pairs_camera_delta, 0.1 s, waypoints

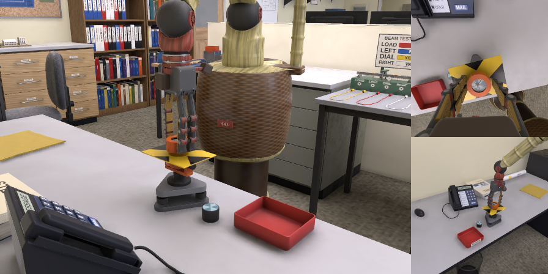R -66 7 895, 0 95 31, -57 -26 78, 65. Camera 441, 0 -95 -30

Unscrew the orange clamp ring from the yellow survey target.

position x=+1 y=+0 z=-1 rotation rx=-0.1 ry=+37.7 rz=+12.2
